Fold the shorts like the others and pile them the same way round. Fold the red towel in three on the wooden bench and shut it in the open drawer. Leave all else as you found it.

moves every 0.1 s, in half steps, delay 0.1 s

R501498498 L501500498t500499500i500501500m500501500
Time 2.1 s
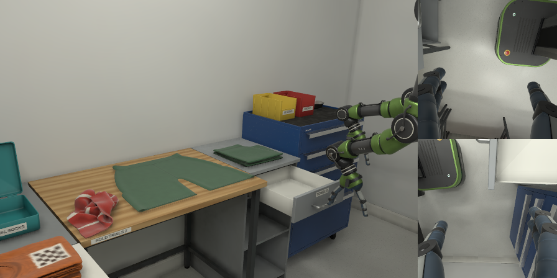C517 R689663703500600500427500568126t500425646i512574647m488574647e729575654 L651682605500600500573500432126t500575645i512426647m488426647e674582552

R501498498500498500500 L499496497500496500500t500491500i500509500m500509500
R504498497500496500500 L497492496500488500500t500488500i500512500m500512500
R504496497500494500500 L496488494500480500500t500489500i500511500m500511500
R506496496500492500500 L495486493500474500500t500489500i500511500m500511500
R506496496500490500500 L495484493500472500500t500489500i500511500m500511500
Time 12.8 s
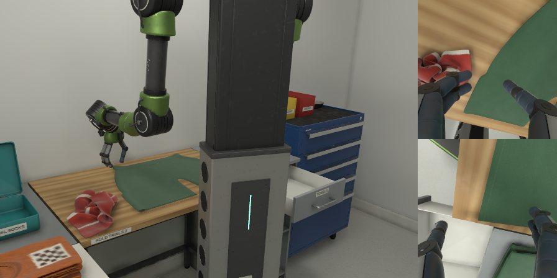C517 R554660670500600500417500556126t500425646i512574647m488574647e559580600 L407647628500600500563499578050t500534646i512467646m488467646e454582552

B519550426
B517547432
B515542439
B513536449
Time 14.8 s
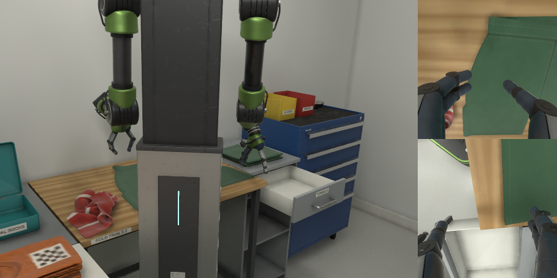C517 R559660659500600500437500578126t500425646i512574647m488574647e543580590 L406647662500600500583499556050t500534646i512467646m488467646e429582575

R483500485504506500500t500506500i500494500m500494500 L498500505
R470500471508514499500t500512500i500488500m500488500 L496502512
R454502460511520500500t500511500i500489500m500489500 L495504519
R449502456513524499500t500511499i500490499m500490499 L493504522500498500500
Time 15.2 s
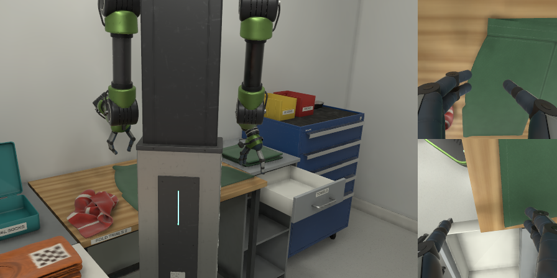C517 R555660656500600504442497581111t500436646i512563647m488563647e542581585 L406647664500600500583500556050t500534646i512467646m488467646e428582576

R443502453513526501500t500511500i500489500m500489500 L492504524
R441502452513528501500t500511500i500489500m500489500 L491504527
R438500451515528501500t500512500i500488500m500488500 L491504527
R435500448515528501500t500511500i500489500m500489500 L491504527500498500500
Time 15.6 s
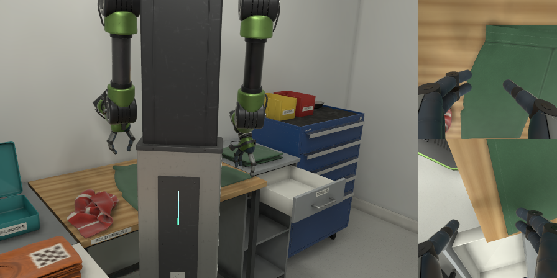C517 R545661649501599511455491589084t500449646i512550647m488550647e541582574 L404648668501600500583500556050t500534646i512467646m488467646e426582581

R432500447515530501500t500511500i500489500m500489500 L490504525
R430500446515532501500t500512500i500488500m500488500 L490504525501498502500
R428500446511534502500t500501500i500499500m500499500 L490504525501498502500
R427500445508536505500t500507499i500494499m500494499 L492504524
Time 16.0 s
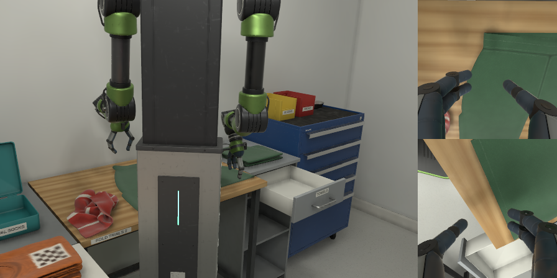C517 R534661640505598519471483594061t500461646i512538647m488538647e542582564 L402649673500600500582500557050t500534646i512467646m488467646e424581585

R425498445503538507500t500504500i500497500m500497500 L492504524500498500500
R423498446499538509500t500505500i500495500m500495500 L492504523500498500500
R420496449497540510500t500505500i500496500m500496500 L492504523500496500500
R420496449497540510500t500514497i500489498m500489498 L492504523
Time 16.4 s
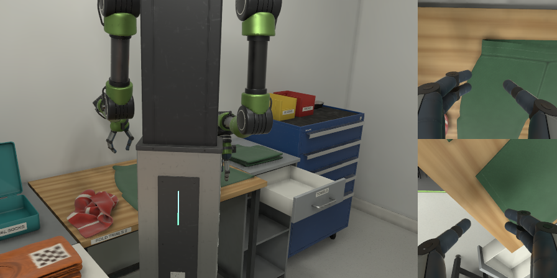C517 R522661632506598519492481598052t500466646i512534647m488534647e545582559 L401650677500600500581500558050t500534646i512467646m488467646e422580589

R419496450496540512500t500504500i500497500m500497500 L492504523
R417496451496540512500t500496500i500501500m500501500 L492502523500498500500
R417494451496542512500i500504501m500504501 L491502521502496499500
R415494451495542510500 L493502520
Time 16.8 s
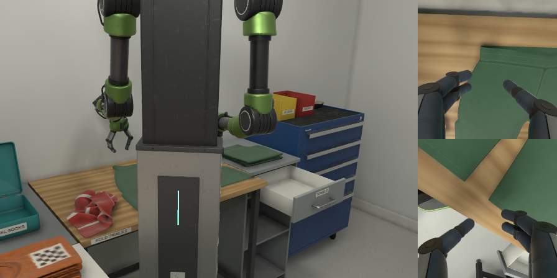C517 R508660624505599517516483597047t500467645i512532646m488532646e547582557 L399651681500600499580500559050t500534646i512467646m488467646e420579593

R415492451495542510500 L493502520
R412494450496542512500 L492502518500498500500
R412494450496542512500 L493502516
R412494450496542512500 L493502516501496502500
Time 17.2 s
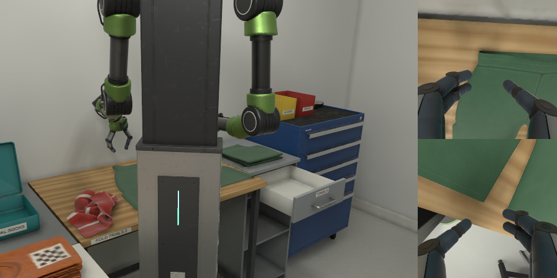C517 R494659616504599514539486591050t500466645i512532647m488532647e550582557 L398652684501600500580500561050t500534646i512467646m488467646e419578597

R413492452495538510500 L493502516
R415492451495536508500 L494502513
R413492452495534508500 L494500513
R414492454494532507500 L494500513
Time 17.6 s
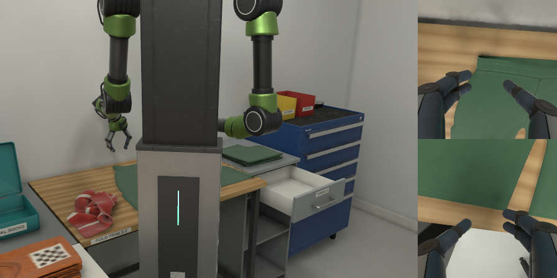C517 R480658608502599510558490581050t500466645i512532647m488532647e551582559 L397652687500600500579500562050t500534646i512467646m488467646e418577599

R414492454494530507500 L494500513
R416492455496530506500 L495502510500498500500
R421492456496528506500 L495502508
R421492457496528506500 L497500508
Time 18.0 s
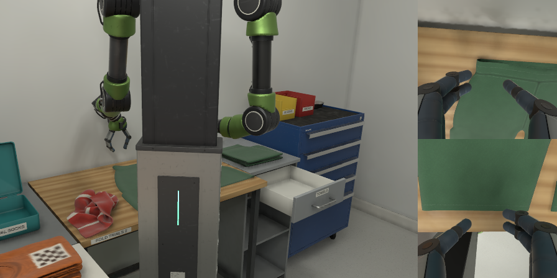C517 R467657600502600508571494570050t500466645i512532647m488532647e549582562 L396653689500600500578500562050t500534646i512467646m488467646e417576601

R424492459496526506500 L497500508
R427492460496526506500 L498500505
R432492462496524506500 L498498505
R434492463496524506500 L498498505
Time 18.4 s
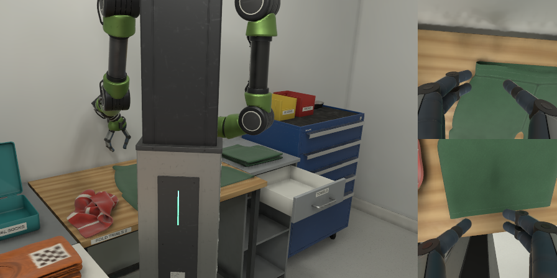C517 R454656594500600505581497559050t500466645i512532647m488532647e545582566 L395653690500600500578500562050t500534646i512467646m488467646e416575603

R438492466496522506500 L498498505
R443494468495520504500 L498500505500498500500
R461494476
hold
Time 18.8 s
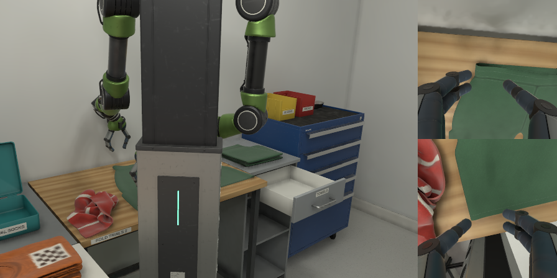C517 R445655589499600503587500550050t500466645i512532647m488532647e541583568 L394653691500600500578500563050t500534646i512467646m488467646e415574604

L501498497
hold
hold
R501500497501500502500
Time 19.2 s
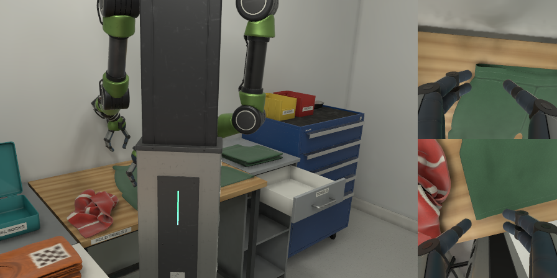C517 R444655588498600503587500549050t500466645i512532647m488532647e540583568 L394653691500600500578500563050t500534646i512467646m488467646e415574604

hold
hold
hold
E508503
E532511
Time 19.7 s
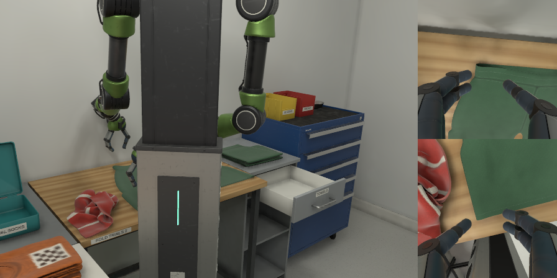C517 R444655588498600503587501549050t500466645i512532647m488532647e541583568 L394654691500600500578500563050t500534646i512467646m488467646e415574604

E565522
E596533
E614540
E615540
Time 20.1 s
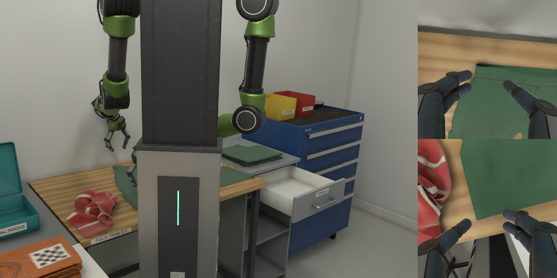C517 R444655588498600503587501549050t500466645i512532647m488532647e541583568 L394653691500600500578500563050t500534646i512467646m488467646e415574604

E596533
E562521
hold
hold
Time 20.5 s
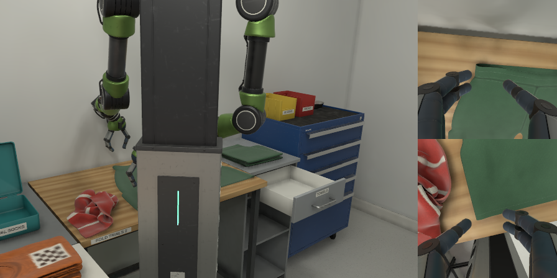C517 R444655588498600503587501549050t500466645i512532647m488532647e541583568 L394654691500600500578500563050t500534646i512467646m488467646e415574604

hold
hold
hold
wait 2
R503508499e500508500 L503506499e499508502
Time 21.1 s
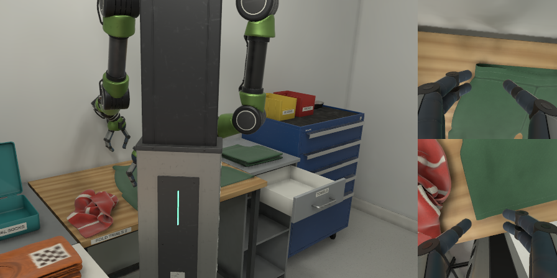C517 R444655588498600503587501549050t500466645i512532647m488532647e541583568 L394654691500600500578500563050t500534646i512467646m488467646e415574604

R503522499e500524500 L503522499e499524502
R503542499e498542499 L503542499e499540502
R503558499e497552501 L503558499e499550504
R501566498e497556501 L501564498e499554504
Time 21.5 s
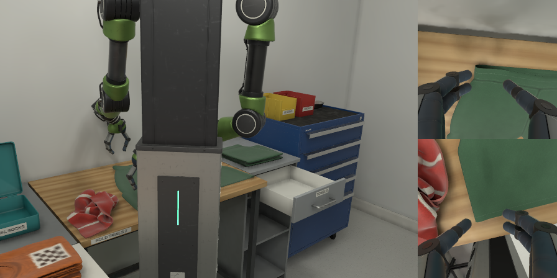C517 R444660588498600503587501549050t500466645i512532647m488532647e541588568 L394659691500600500578500563050t500534646i512467646m488467646e415579605

R501562498e497556501 L501562498e499554504
R501558498e497556501 L501556498e499554502
R503550499e500556500 L503548497e501556498
R503534499e503548499 L503532497e501550496
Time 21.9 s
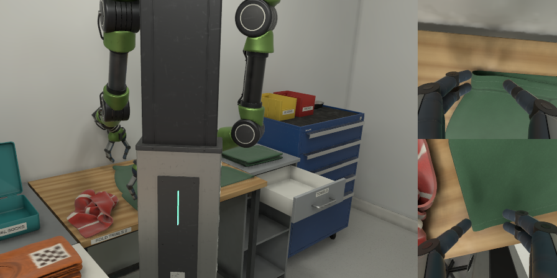C517 R444670588498600503587501549050t500466645i512532647m488532647e540597568 L394669691500600500578500563050t500534646i512467646m488467646e415588605

hold
hold
hold
hold
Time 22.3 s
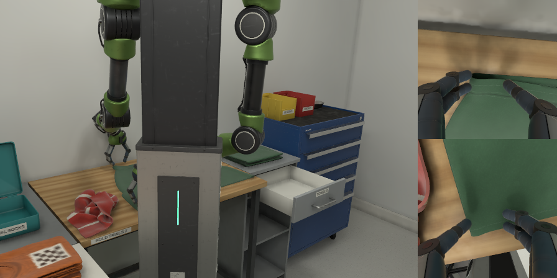C517 R444673588498600503587501549050t500466645i512532647m488532647e541601568 L394671691500600500578500563050t500534646i512467646m488467646e415593604

R501504496 L506502496
R502506494499498497500 L511506493
R505508491 L518510489499500502500
R506510489499496496500 L523512489
R508510490499496496500 L525512487
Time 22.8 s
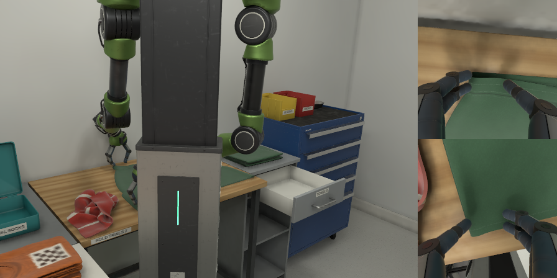C517 R444673588499600502587500549050t500466645i512532647m488532647e540600568 L395672690500600500578500563050t500534646i512467646m488467646e416593603

R508510490499494496500 L524512485499500502500
R505510491 L523514487
R504508493499496497500 L521512488499500502500
R502506494
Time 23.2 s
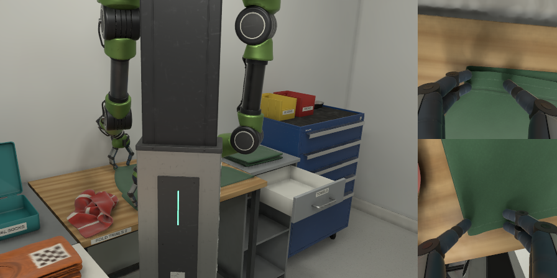C517 R445675586501600502586498552050t500466645i512532647m488532647e540600568 L399675689499600499578502563050t500534646i512467646m488467646e418594601

L508502494
hold
hold
hold
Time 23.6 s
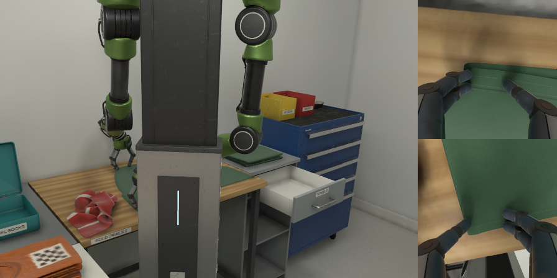C517 R445676586502600501585498553050t500466645i512532647m488532647e539600568 L401676688498600499578502563050t500534646i512467646m488467646e419595600

hold
hold
R505500497
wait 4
R501500498 L501500498
R501502498 L501502498
R501504498 L503504499
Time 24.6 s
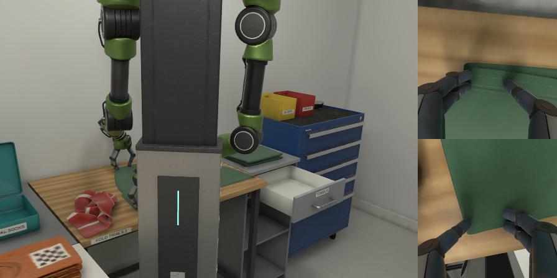C517 R446676586502600501585498553050t500466645i512532647m488532647e539600568 L401676688498600499578502563050t500534646i512467646m488467646e419594600

R503506499 L503506499
R503508499 L503506499
R503508499
L501504496
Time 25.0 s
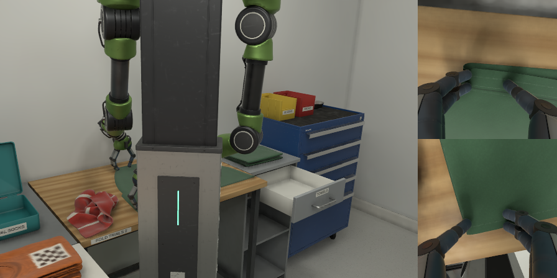C517 R446677586502600501585498553050t500466645i512532647m488533646e539600568 L401677688498600499578502563050t500534645i512467646m488467646e419594601

Rt500500501i500501500
Li500500501
R503504499m500501500 Lm500500501
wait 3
R503504499501500498500
hold
Lt500501500
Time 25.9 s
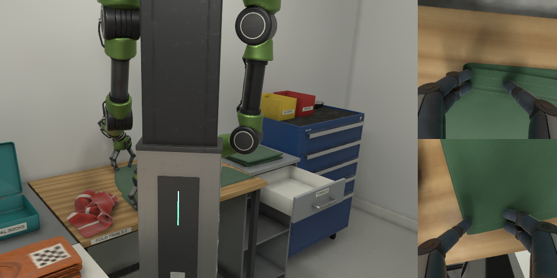C517 R445677586502600501585498553050t500466646i512533647m488533646e539600568 L401677688498600499577502563050t500534645i512467647m488467647e419594601

Rm500500501
hold
Li500501500m500499500
Rt500499500
Lt500501501
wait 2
Rt500505500i500495500m500495500 Lt500495500i500506500m500505500
hold
Ri500495500m500494500 Lt500495500m500505500
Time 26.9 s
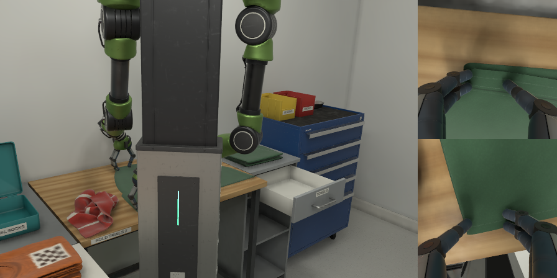C517 R445677586502600501585498553045t500469645i512531647m488531647e539600568 L401677688499600499578502563045t500532646i512470647m488470647e419594601

R503504499t500505500i500495500m500494500 L501502496t500495500i500506500m500506500
Rt500505500i500495500m500494500 Lt500495500i500506500
Rt500505500i500495500m500494500 L501504496t500495500i500506500m500506500
Rt500505500i500495500m500494500 L501504498t500494500i500506500m500506500
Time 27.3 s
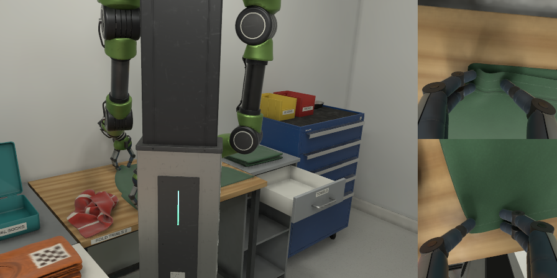C517 R445677586502600501585497553036t500473645i512526647m488526647e539600568 L401676688499600499578502563036t500529646i512476647m488475647e419594601

Rt500505500i500495500m500494500 Li500506500m500506500
Rt500505500i500495500m500494500 Lt500494500i500506500m500506500
Rt500505500i500495500m500494500 Lt500494500i500506500m500506500
Rt500504500i500494500m500494500 Lt500494500i500506500m500506500
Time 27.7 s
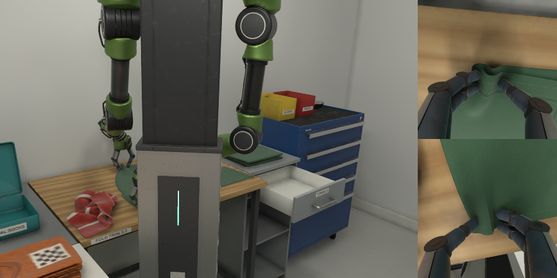C517 R446677586502600502585497553025t500479645i512521647m488521647e539600568 L401676688499600499578502563025t500524646i512482647m488481647e419594601

Rt500505500i500494500m500494500 Lt500494500i500506500m500506500
Rt500504500i500494500m500494500 Lt500494500i500506500m500506500
Rt500505500i500494499m500494499 Lt500494499i500506499m500507499
Rt500505500i500494499m500494499 Lt500494499i500506499m500507499
